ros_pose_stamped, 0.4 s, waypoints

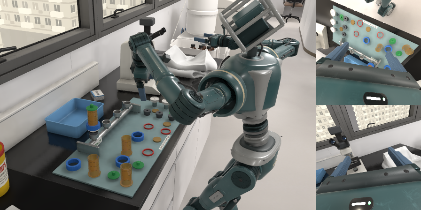R 492 -428 1195, 100 1 -1, 1 -100 1, 110. L 297 352 1184, 11 -35 -93, -37 85 -37, 110. Base. Camera -373 1225 1662, 51 -73 -45, -81 -59 3
right_pose: {position: {x: 0.4920, y: -0.4275, z: 1.1951}, orientation: {x: -0.710, y: -0.005, z: -0.704, w: 0.000}}
right_gripper: {position: 0.1100}
left_pose: {position: {x: 0.2966, y: 0.3523, z: 1.1836}, orientation: {x: -0.197, y: 0.962, z: -0.188, w: 0.019}}
left_gripper: {position: 0.1100}
base: {forward: 0.0000, left: 0.0000, turn_left: 0.000}

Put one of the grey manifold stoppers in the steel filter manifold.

right_pose: {position: {x: 0.4923, y: -0.4274, z: 1.1950}, orientation: {x: -0.710, y: -0.005, z: -0.704, w: 0.000}}
left_pose: {position: {x: 0.3178, y: 0.3335, z: 1.1597}, orientation: {x: -0.223, y: 0.939, z: -0.259, w: -0.021}}
